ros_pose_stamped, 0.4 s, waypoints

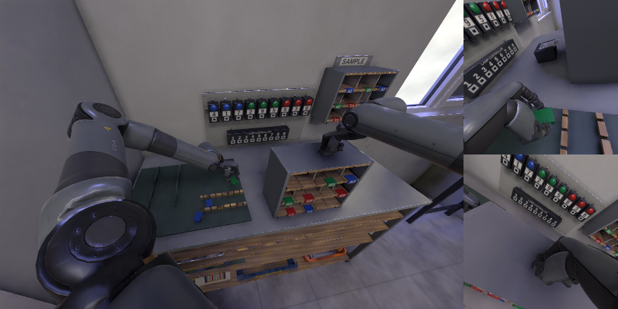R 687 35 280, -14 -8 -99, 76 63 -16, 0, tips 37 65 99, 25 45 63, 6 40 65, -13 37 59. L 545 367 67, -10 -23 -97, -99 13 7, 7, tips 17 -30 123, 25 -62 125, 6 -45 63, -14 -43 57. Base. Head 37 38. Camera 113 52 644, 63 47 -61, 60 -80 0
right_pose: {position: {x: 0.6873, y: 0.0348, z: 0.2799}, orientation: {x: -0.423, y: -0.903, z: 0.065, w: 0.049}}
right_gripper: {position: 0.0000}
right_thumb: {thumb_x: 0.0365, thumb_y: 0.0647, thumb_z: 0.0993}
right_index: {index_x: 0.0250, index_y: 0.0446, index_z: 0.0629}
right_middle: {middle_x: 0.0056, middle_y: 0.0402, middle_z: 0.0648}
right_ring: {ring_x: -0.0130, ring_y: 0.0375, ring_z: 0.0593}
left_pose: {position: {x: 0.5446, y: 0.3671, z: 0.0668}, orientation: {x: 0.658, y: -0.742, z: 0.053, w: 0.115}}
left_gripper: {position: 0.0074}
left_thumb: {thumb_x: 0.0168, thumb_y: -0.0298, thumb_z: 0.1232}
left_index: {index_x: 0.0249, index_y: -0.0623, index_z: 0.1252}
left_middle: {middle_x: 0.0056, middle_y: -0.0450, middle_z: 0.0632}
left_ring: {ring_x: -0.0135, ring_y: -0.0426, ring_z: 0.0565}
base: {forward: 0.0000, left: 0.0000, turn_left: 0.000}
head: {pan: 0.641, tilt: 0.663}

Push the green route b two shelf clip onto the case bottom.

right_pose: {position: {x: 0.6870, y: 0.0308, z: 0.2550}, orientation: {x: -0.422, y: -0.901, z: 0.090, w: 0.053}}
right_thumb: {thumb_x: 0.0362, thumb_y: 0.0503, thumb_z: 0.1135}
right_index: {index_x: 0.0250, index_y: 0.0440, index_z: 0.0628}
right_middle: {middle_x: 0.0056, middle_y: 0.0399, middle_z: 0.0649}
right_ring: {ring_x: -0.0134, ring_y: 0.0375, ring_z: 0.0598}
left_pose: {position: {x: 0.5542, y: 0.3865, z: 0.0327}, orientation: {x: 0.735, y: -0.656, z: 0.111, w: 0.134}}
left_gripper: {position: 0.0000}
left_thumb: {thumb_x: 0.0204, thumb_y: -0.0440, thumb_z: 0.1191}
left_index: {index_x: 0.0238, index_y: -0.0457, index_z: 0.1193}
left_middle: {middle_x: 0.0056, middle_y: -0.0451, middle_z: 0.0632}
left_ring: {ring_x: -0.0134, ring_y: -0.0426, ring_z: 0.0564}
base: {forward: 0.0001, left: 0.0000, turn_left: 0.000}
